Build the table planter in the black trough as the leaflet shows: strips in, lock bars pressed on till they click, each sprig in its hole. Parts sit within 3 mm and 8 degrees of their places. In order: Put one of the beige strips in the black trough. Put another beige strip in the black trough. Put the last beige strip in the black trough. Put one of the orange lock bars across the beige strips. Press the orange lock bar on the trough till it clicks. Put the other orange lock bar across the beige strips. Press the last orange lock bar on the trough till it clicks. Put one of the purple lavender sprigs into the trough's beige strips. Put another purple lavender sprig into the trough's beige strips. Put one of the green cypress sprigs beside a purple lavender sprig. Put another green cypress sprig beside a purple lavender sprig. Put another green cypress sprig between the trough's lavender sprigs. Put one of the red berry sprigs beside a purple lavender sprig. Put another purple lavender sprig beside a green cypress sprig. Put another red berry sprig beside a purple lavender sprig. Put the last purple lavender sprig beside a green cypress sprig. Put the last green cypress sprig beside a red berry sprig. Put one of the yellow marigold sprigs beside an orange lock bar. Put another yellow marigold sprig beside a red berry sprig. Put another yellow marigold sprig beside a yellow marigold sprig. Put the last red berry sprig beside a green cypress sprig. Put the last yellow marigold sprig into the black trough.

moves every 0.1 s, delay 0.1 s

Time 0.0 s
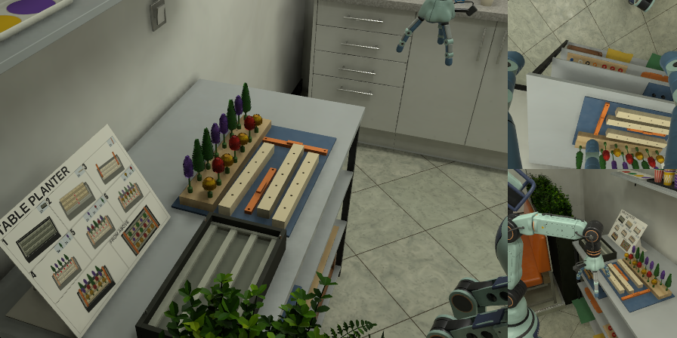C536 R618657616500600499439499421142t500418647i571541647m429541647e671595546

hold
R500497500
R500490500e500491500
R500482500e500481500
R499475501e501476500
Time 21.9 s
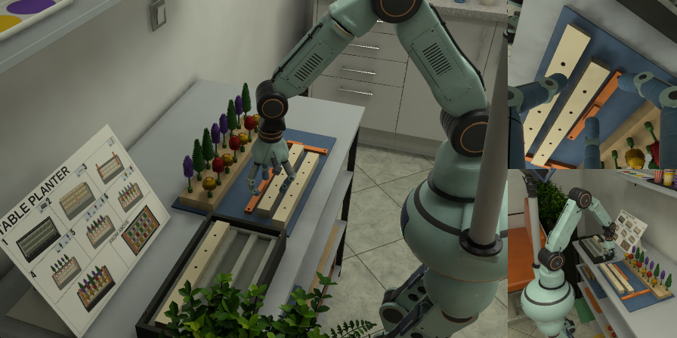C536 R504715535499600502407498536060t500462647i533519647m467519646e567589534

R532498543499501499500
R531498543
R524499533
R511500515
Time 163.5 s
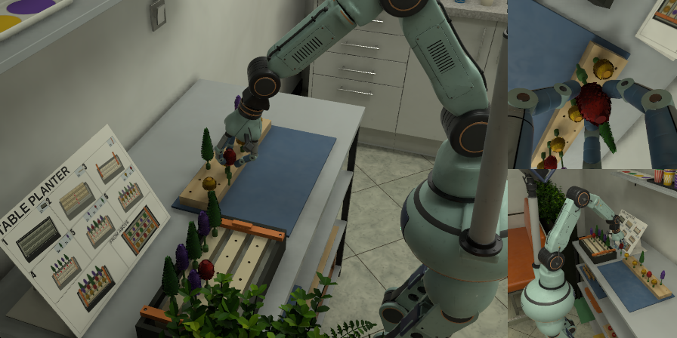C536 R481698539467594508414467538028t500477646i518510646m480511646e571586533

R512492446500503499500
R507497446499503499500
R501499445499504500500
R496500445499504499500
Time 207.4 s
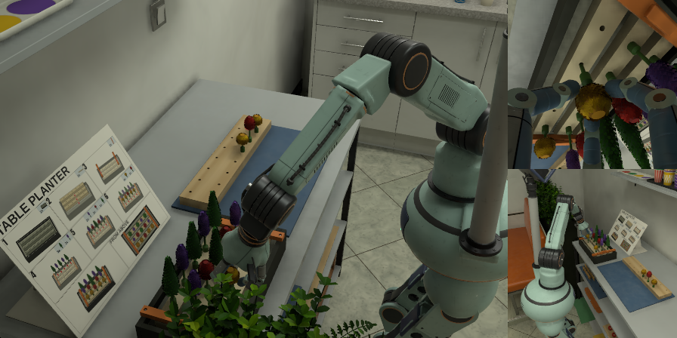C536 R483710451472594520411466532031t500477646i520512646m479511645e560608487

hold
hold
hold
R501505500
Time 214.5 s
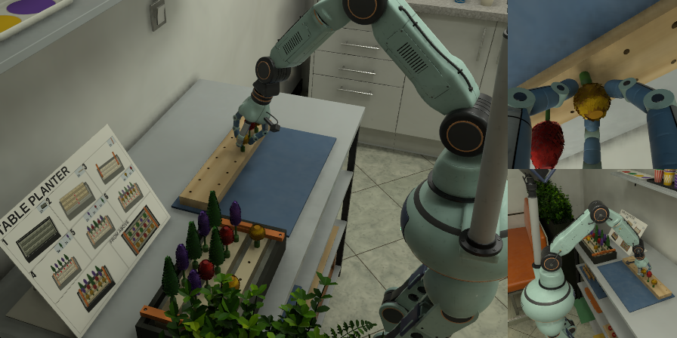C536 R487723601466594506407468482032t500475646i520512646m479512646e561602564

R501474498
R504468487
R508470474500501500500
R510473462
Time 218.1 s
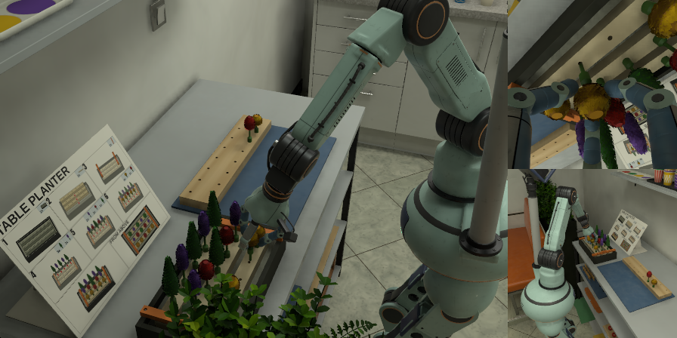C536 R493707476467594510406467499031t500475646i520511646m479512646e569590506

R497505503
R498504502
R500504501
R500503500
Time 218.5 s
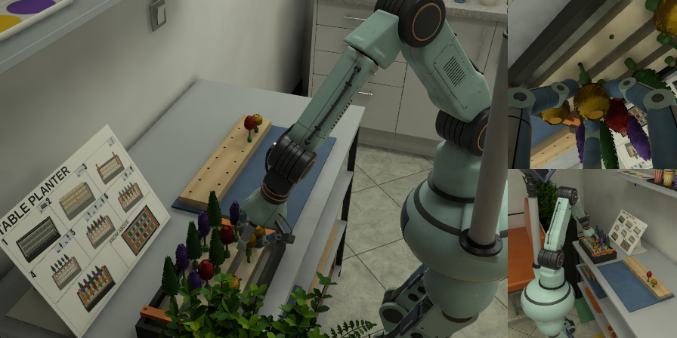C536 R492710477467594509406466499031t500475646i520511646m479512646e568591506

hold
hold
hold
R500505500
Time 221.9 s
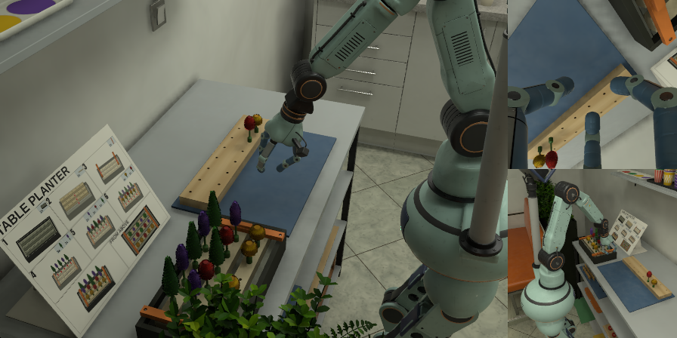C536 R504699540466594504406466508044t500470646i526515646m474515646e587578533

R499500555499501502500
R500500555499501502500
R500500555499502503500
R500501555500502504500
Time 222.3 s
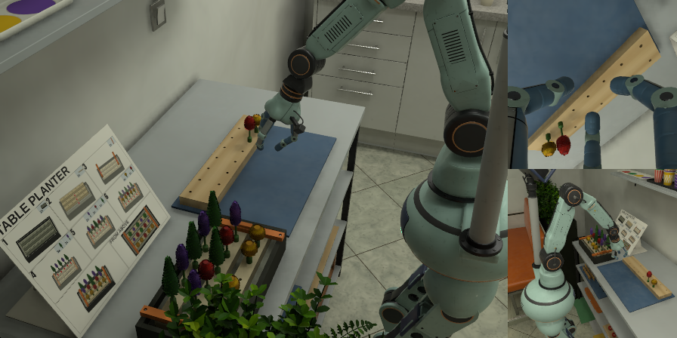C536 R504699564464593502407464512044t500470646i526515646m474515646e586579540

R499501555501501504500
R497503554500501503500
R493506554499502502500
R489510553499502501500
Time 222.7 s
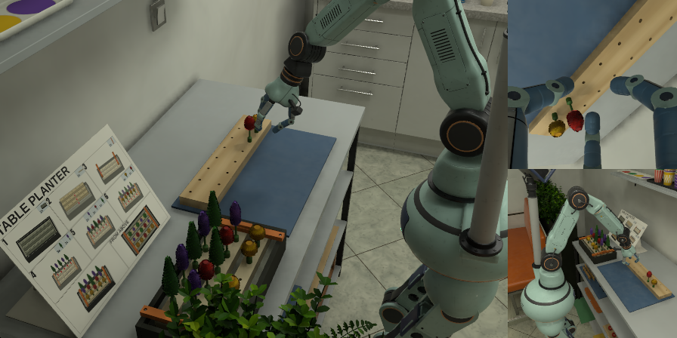C536 R503700588459591501410459514044t500470646i526515646m474515646e583582550

R486513552499502501500
R484514551
R485514546499501501500
R490509528
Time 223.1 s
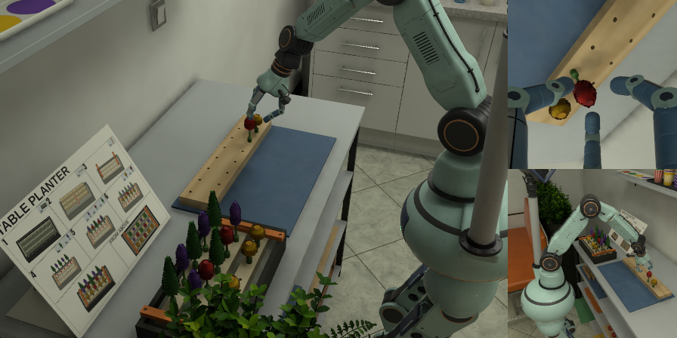C536 R497705610458591500410459517044t500470646i526515646m474515646e575591564

R496503509500501501500
hold
hold
R497511501501500500500
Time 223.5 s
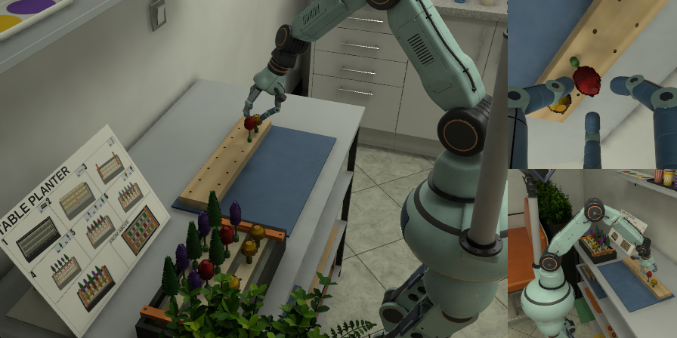C536 R495707615457591500411458518044t500470646i526515646m474515646e572596568

R495522502
R494526501
R495522500
R497513499
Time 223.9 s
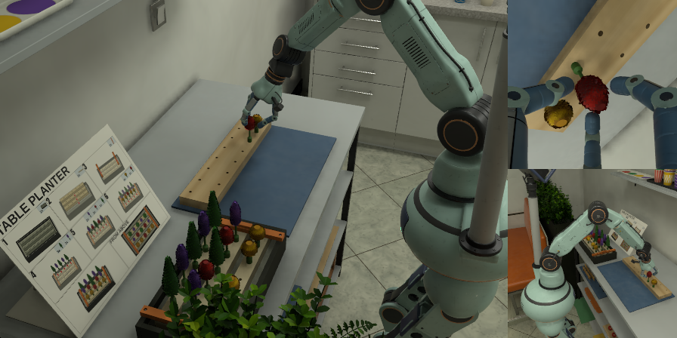C536 R493716615458591500411458517044t500470646i526515646m474515646e569600571

hold
hold
Rt500504500i496498500m504498500
hold
Rt500504500i496498500m504498500
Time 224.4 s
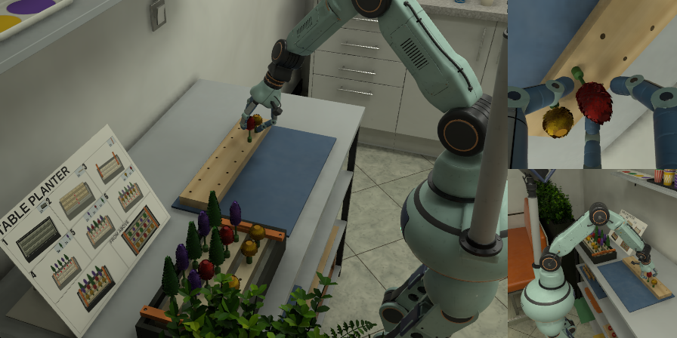C536 R493718615458591501411458518043t500470646i525515646m475515646e568601572

Rt500504500i496498500m504498500
Rt500504500i496498500m504498500
Rt500504500i496498500m504497500
Rt500499500i499499500m500499500
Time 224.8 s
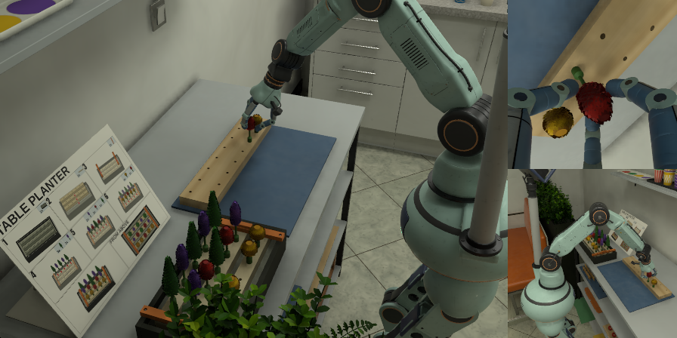C536 R493718615458591501411458518032t500476646i521512647m480512647e568601572

Rt500503499i495497498m505497498
Rt500506498i491495496m509495496
Rt500509497i489494495m511494495
hold
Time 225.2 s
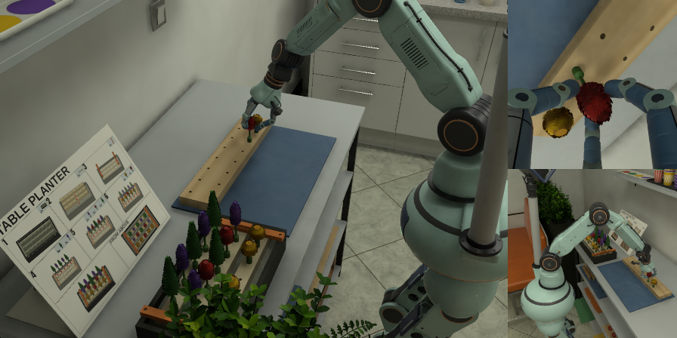C536 R493718615458591501411458518030t500476646i519511646m480511646e568601572

hold
R500487500
R501474498
R503468486500501500500
R504471471500501500500
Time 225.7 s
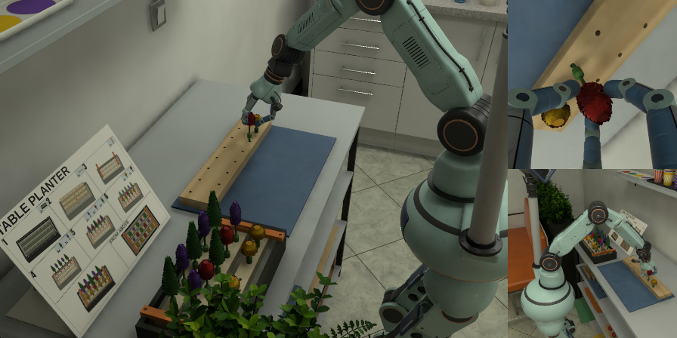C536 R493712615458591501411458517029t500477646i519511646m481511646e570599570

R505474459500501500500
R507478453500502500500
R508479451
R508480451499501499500
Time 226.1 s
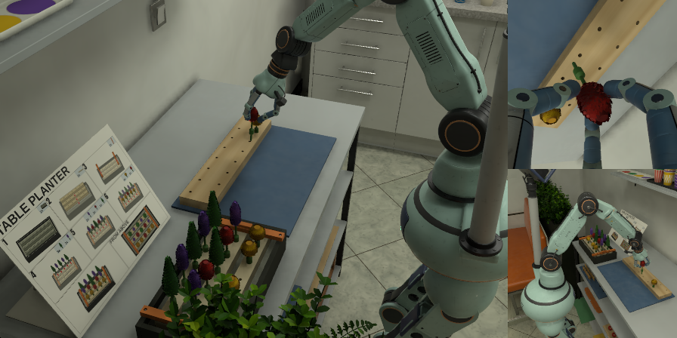C536 R495701599457590502411458519029t500477646i519511646m481511646e577588558

R507480451499501499500
R507480450500502500500
R507481450500502500500
R506482449
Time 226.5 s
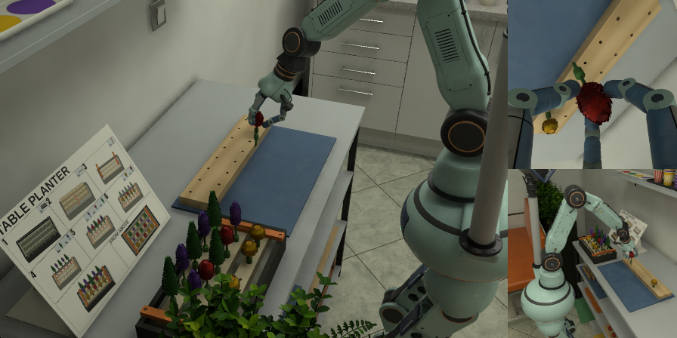C536 R498693580458591503412458521029t500477646i519511646m481511646e586579545

R504485448499501499500
R502489447499502499500
R501494447
R499497447499501500500
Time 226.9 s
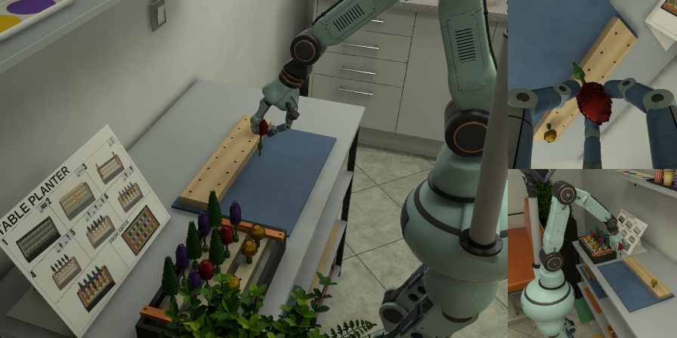C536 R500685554458591505412458524029t500477646i519511646m481511646e595575536

R498499446499502500500
R498500445499502500500
R498500446499502500500
R498500446
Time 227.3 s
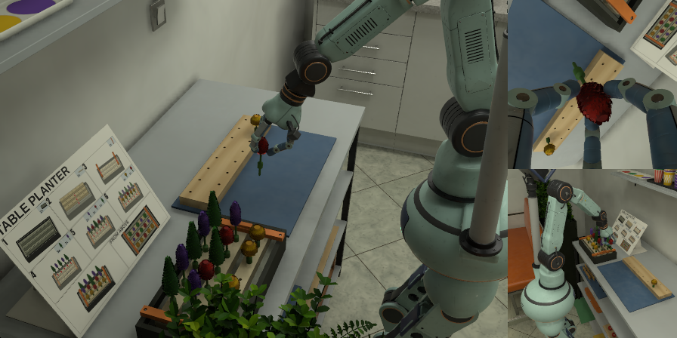C536 R500684531458591506413458526029t500477646i519511646m481511646e596575531

R497501445499502500500
R497501446
R498501445499501500500
R498500446499501500500
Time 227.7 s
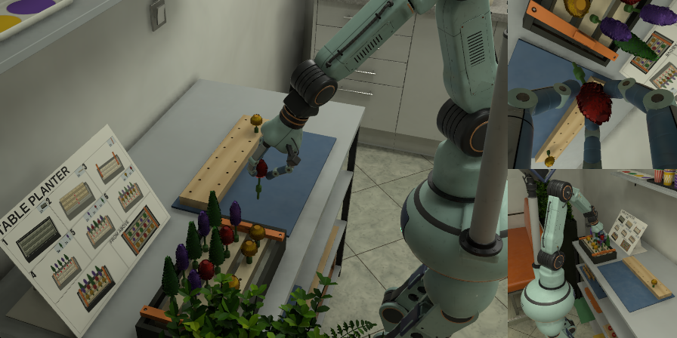C536 R499684510459591507413458528029t500477646i519511646m481511646e592576525

R498500446499502500500
R497501446
R496503446500501500500
R492506449500501500500
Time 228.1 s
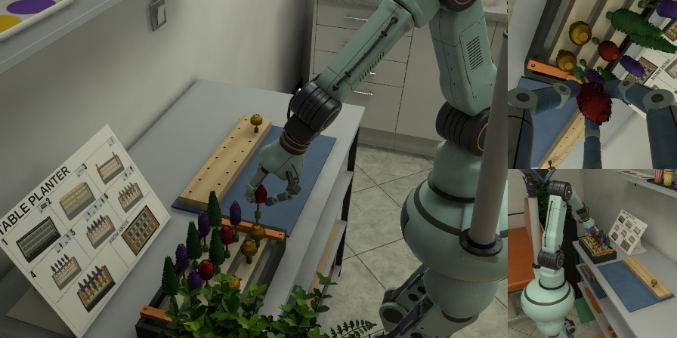C536 R498684483459591508414459530029t500477646i519511646m481511646e586579516

R482518460499502500500
R474530473t500508497i491494496
R479535486
R489532495499500501500
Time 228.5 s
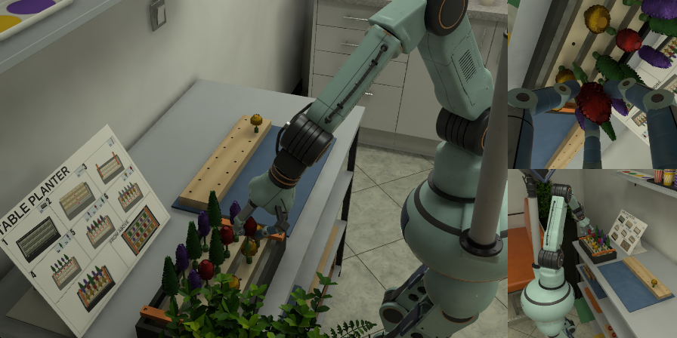C536 R491692465460591509415459532029t500477646i519511646m481511646e575587504

R496519500
hold
R500500501500500500500
hold
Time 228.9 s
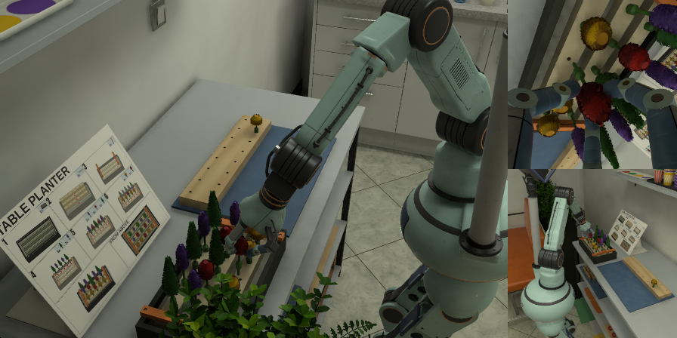C536 R488701464459591508415459533029t500477646i519511646m481511646e570591501

hold
R501502498499500498500
R501505497498500496500
R500506499498500497500
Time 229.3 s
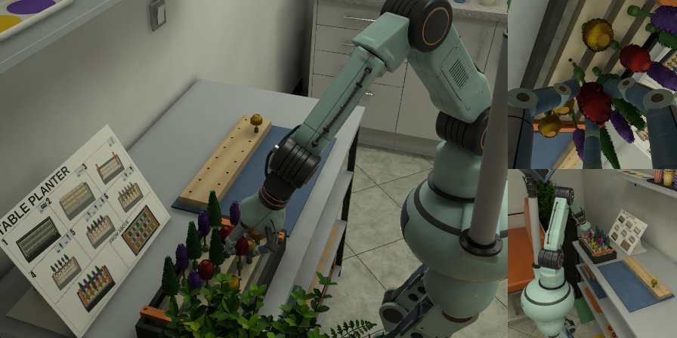C536 R488701463460591508415460533029t500477646i519511646m481511646e570592501

R499506502
R499505503
R499505502
R499505501
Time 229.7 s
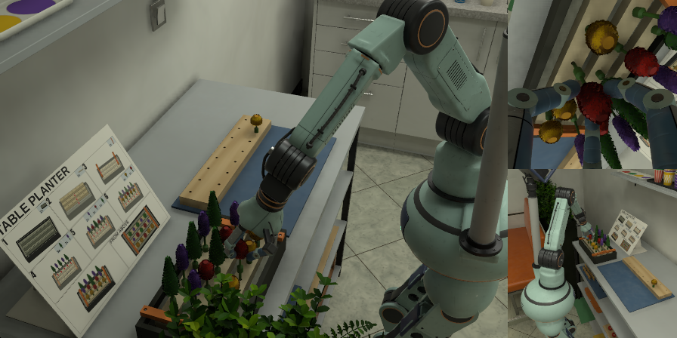C536 R488704464463593506414463534029t500477646i519511646m481511646e568593501

R499505501
hold
hold
hold
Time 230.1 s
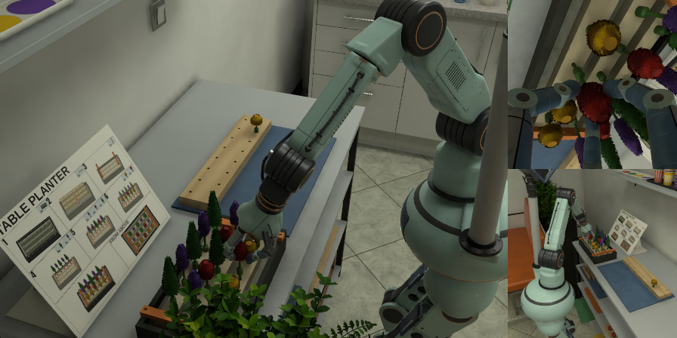C536 R488706464463593506414463534029t500477646i519511646m481511646e567593501

R500505500
R500511500
R500513499
R500512499t500506497i493497497m507496497
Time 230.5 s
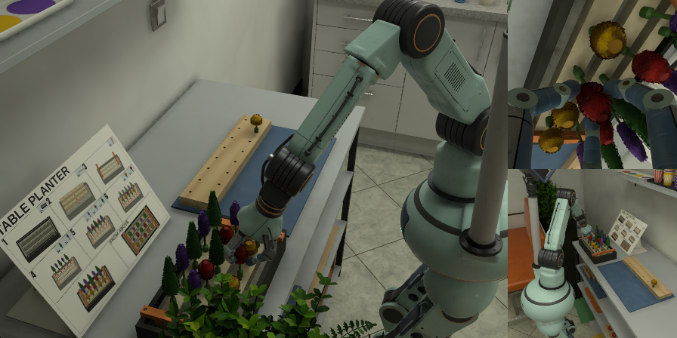C536 R488709464463593506414463534029t500477646i519511646m481511646e566594500

R500507500t500502499i498499499m503499499
Rt500499500i501500500m499500500
Rt500496500i503501500m497501500
R500502500t500495500i504502500m496502500
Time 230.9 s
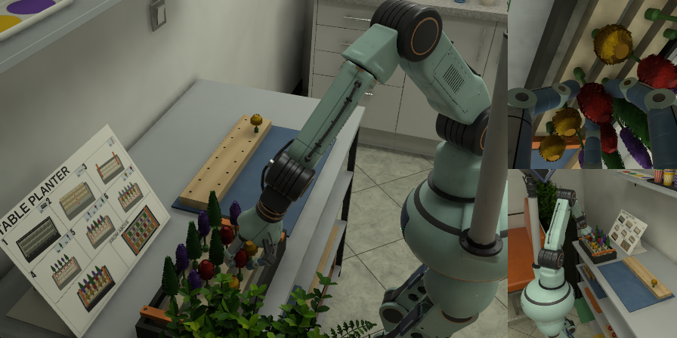C536 R488711464463593506414463534031t500476646i521512646m480512646e565596499

Ri503502500
Ri503502500m497502500
hold
hold
hold
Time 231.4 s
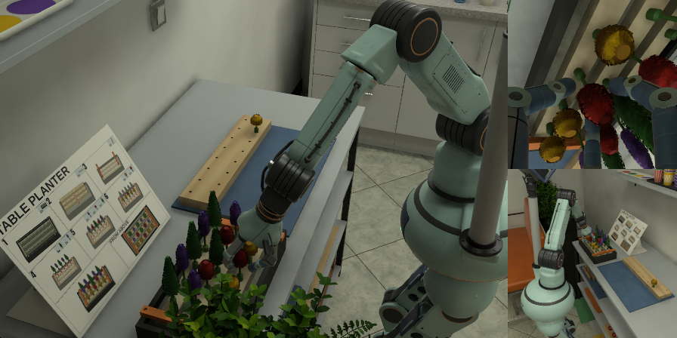C536 R488711464463593506414463534040t500472646i525514646m476514646e565596499

R504481500
R509465503t500497500i502501500m498501500
R513469520
R514483539
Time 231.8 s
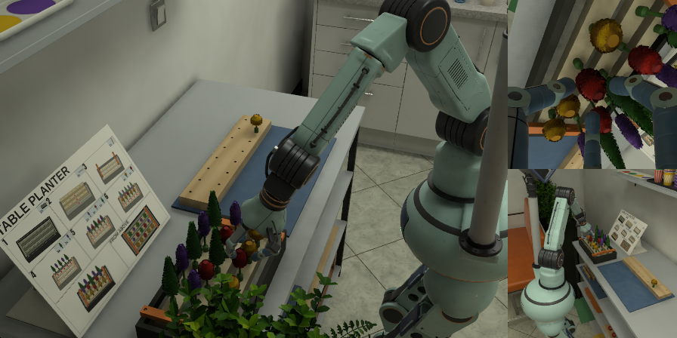C536 R490702465462592506414462534043t500470646i526514646m475515646e569592501

R513493550i501501500
R512498553
R512500554501500499500
R513500553
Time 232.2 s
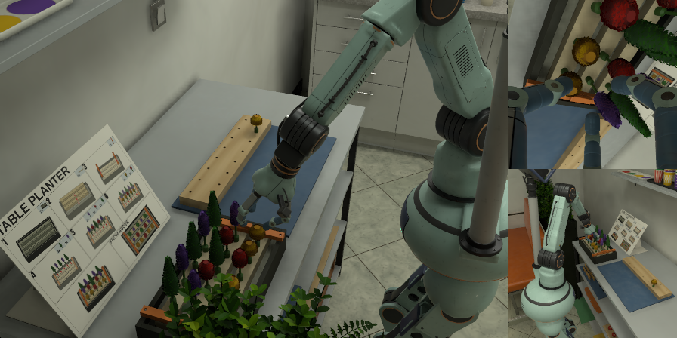C536 R496699487462592506414463534046t500469646i527515646m474515646e577584513

R513500553
R513500554
R512499554501500498500
R511500554501499497500
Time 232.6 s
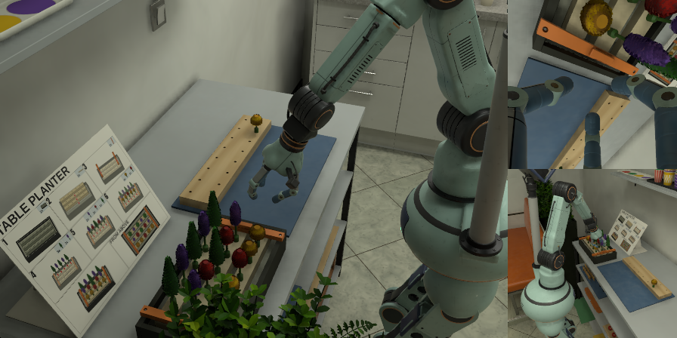C536 R502699511463593506413463533046t500469646i527516646m474515646e584579523

R507501553503493497500
R503503553504486497500
R501502553505482497500
R501500555506482498500
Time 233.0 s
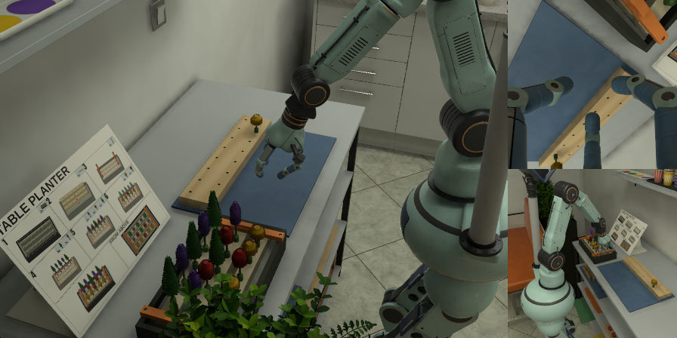C536 R505700534466594504408466519046t500469646i527516646m474515646e587578531

R502499555507483499500
R503498555507483500500
R504498554507485500500
R504500554507488500500
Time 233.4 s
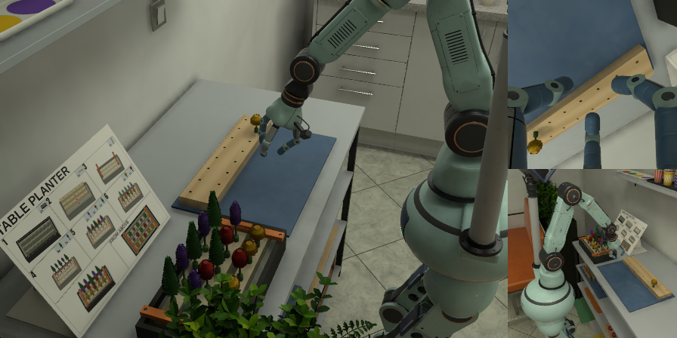C536 R505699555466594504406466496046t500469646i527516646m474515646e587578538

R501505555505492500500
R497509555502497501500
R494512554501500502500
R494512553501500502500
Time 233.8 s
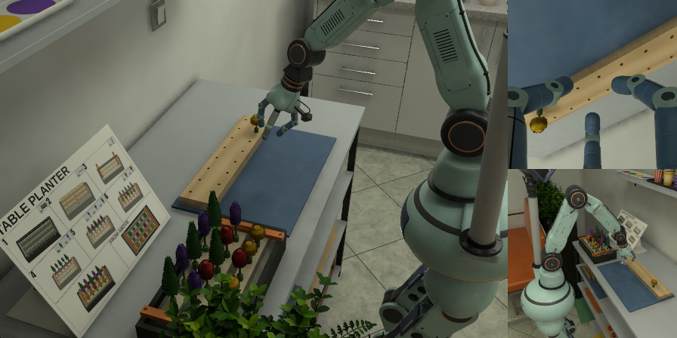C536 R505701582464593505408466483046t500469646i527516646m474515646e584581547

R495512554502500503500
R495511553502500504500
R495512553503500504500
R495512553503500503500
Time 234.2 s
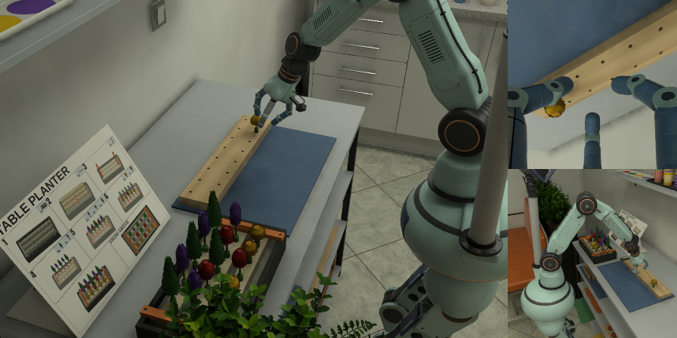C536 R503707606460592506409462482046t500469646i527516646m474515646e578588559

R494511554
R495510550
R497507531
hold
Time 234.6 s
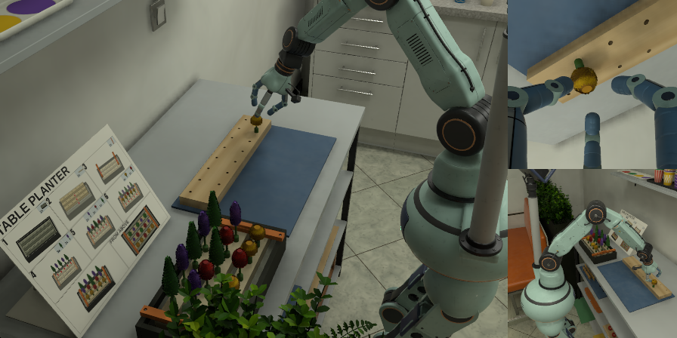C536 R501711628459591507410461481046t500469646i527516646m474515646e573597572

hold
hold
hold
hold
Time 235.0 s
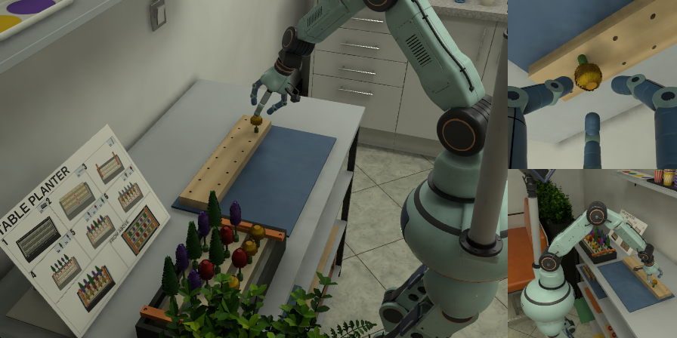C536 R501712628458591508410460481046t500469646i527516646m474515646e573599574

R497512501500501500500
R494524502
R493527502
R495521502
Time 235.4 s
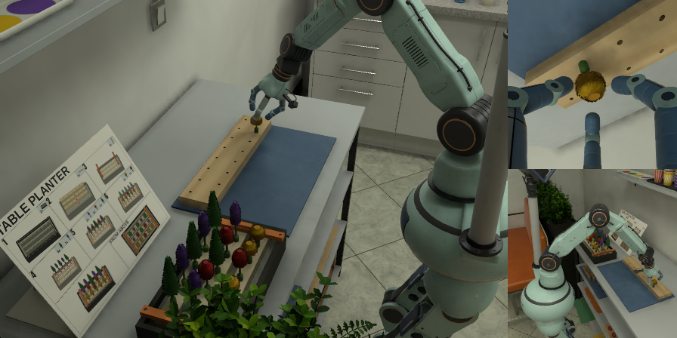C536 R499718629459591508410460482046t500469646i527516646m474515646e571602576

R498512501
hold
hold
Rt500503500i496498500m504498500
hold
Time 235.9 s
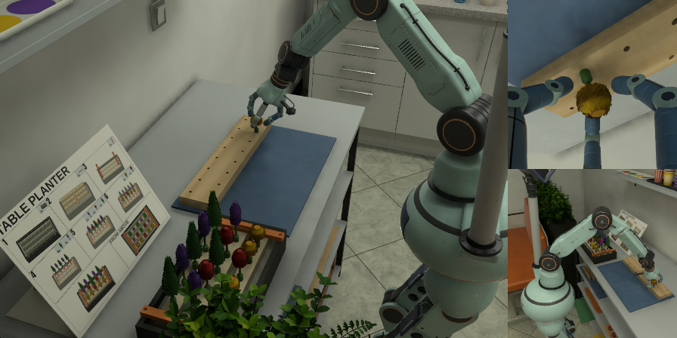C536 R498723629458591508410460482046t500469646i527516646m474515646e568605578

Rt500503500i496498500
Rt500503500i496498500m504498500
Rt500503500i496498500m503498500
Rt500503500i496498500m504498500
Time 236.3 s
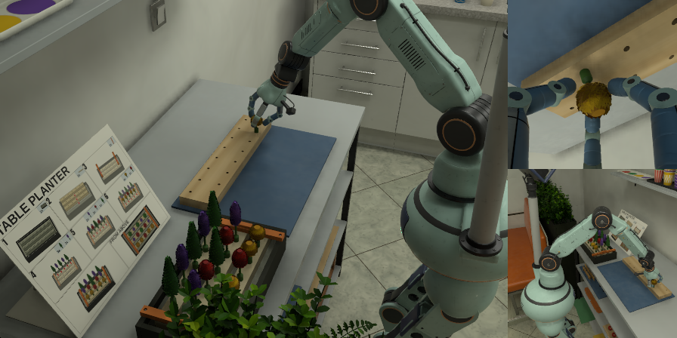C536 R498723629458591508410460482037t500472646i523513646m478513646e568605578

Rt500503501i499499500m501499500
Rt500501500i497498499m503498499
Rt500504498i492495496m508495496
Rt500507497i489493495m511493495
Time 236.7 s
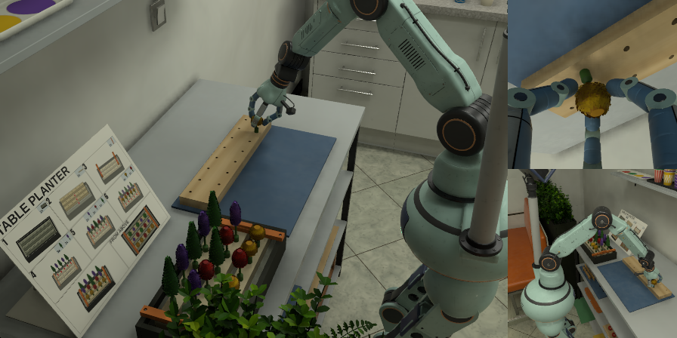C536 R498723629458591508410460482034t500474647i521513647m479513647e568605578

Rt500508497m510494495
Ri490495496
Rm509496496
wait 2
R500486500
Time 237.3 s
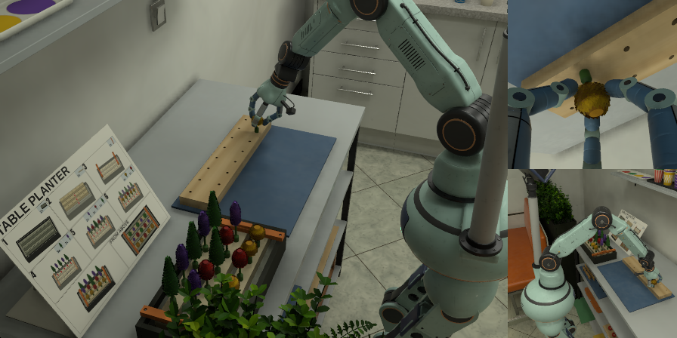C536 R498723629459591508410460482031t500475646i520511646m480511646e568605578

R500473497
R503470483
R505474468499501500500
R507478456
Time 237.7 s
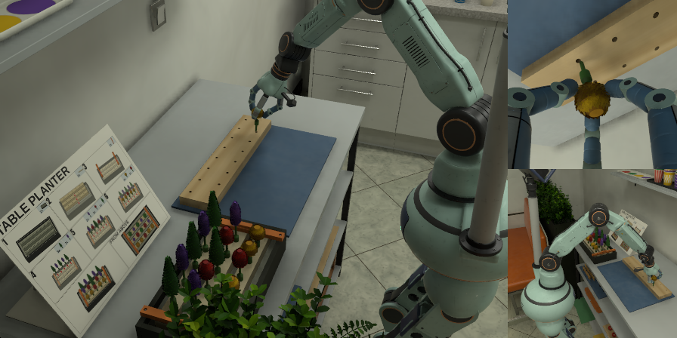C536 R499714626458591508410460482031t500475646i520512646m480511646e571599573

R509482450499501499500
R509484448499501498500
R509484447498501497500
R509484448498502497500
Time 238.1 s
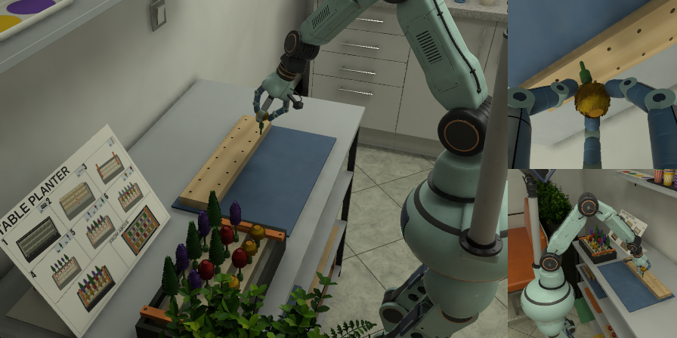C536 R502705606459591509409461484031t500475646i520512646m480511646e578588560

R509484447
R509484447499501498500
R509484447500501498500
R508485447500501499500
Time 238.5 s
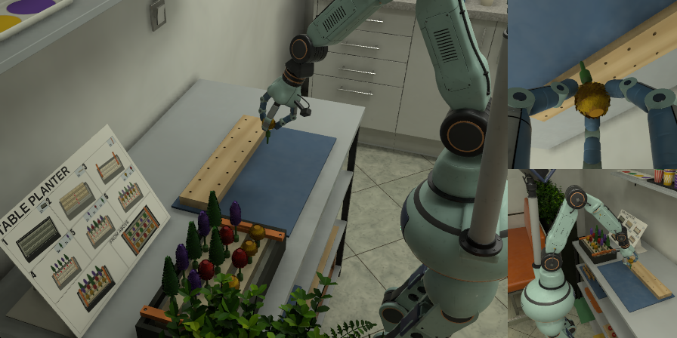C536 R506698583462592508408463487031t500475646i520512646m480511646e586580546

R506486446500501500500
R504488446500501501500
R501491445500501501500
R498494445500501501500
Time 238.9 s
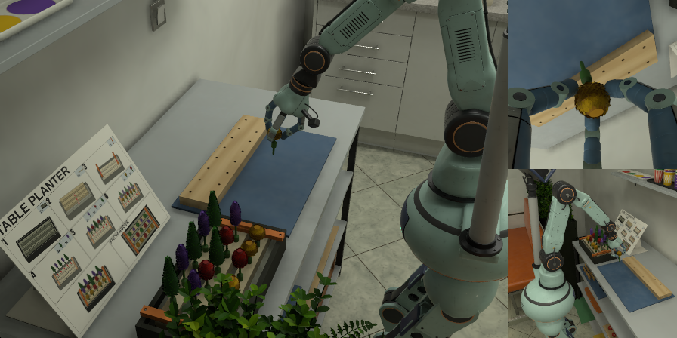C536 R509692559462592510408463488031t500475646i520512646m480511646e596575536

R495497444500502501500
R493499444499502502500
R492500444499501502500
R492500444499501501500
